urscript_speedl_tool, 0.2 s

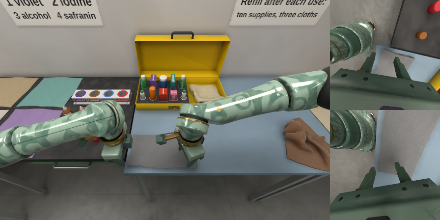R 73 494 219, 1 100 0, -36 1 93, 55. L -145 481 215, -1 100 0, -1 0 100, 52. Base. Head 0 49. Camera 564, 0 75 66, 100 0 0

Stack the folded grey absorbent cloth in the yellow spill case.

speedl(in_tool([0.029, 0.042, -0.004, -0.02, 0.03, -0.59]), a=5) # right
rq_move(128) # right
speedl(in_tool([0.035, 0.013, -0.024, 0.00, 0.00, -0.07]), a=5) # left
rq_move(134) # left
set_base([0.000, 0.000, 0.00])
set_head([0.00, 0.00])
